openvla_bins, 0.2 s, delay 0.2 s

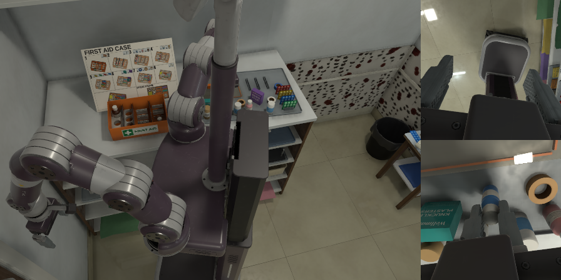R 79 -215 1541, -2 61 79, 97 -16 15, 22. L -479 276 977, -2 61 79, 11 -79 61, 94. Base. Camera 1168, 2 -61 -80

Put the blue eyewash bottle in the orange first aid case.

128 121 121 128 128 128 26 128 128 128 128 128 128 255 128 128 128
